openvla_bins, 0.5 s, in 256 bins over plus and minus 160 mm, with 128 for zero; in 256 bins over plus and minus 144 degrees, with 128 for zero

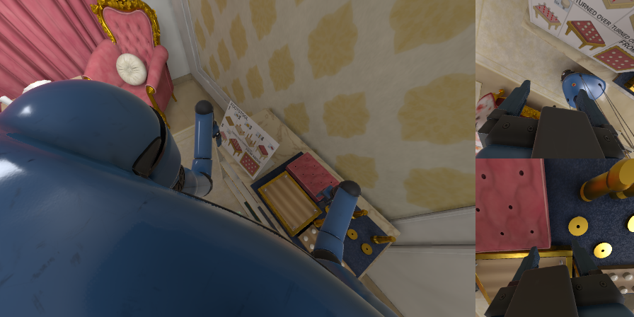R 463 223 845, 4 44 90, 65 67 -36, 66. L -143 -104 876, 0 48 88, 82 50 -27, 94. Base. Camera 945, 0 -48 -87

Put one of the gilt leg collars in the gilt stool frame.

168 160 138 126 133 141 179 128 128 128 128 128 128 255 128 128 128
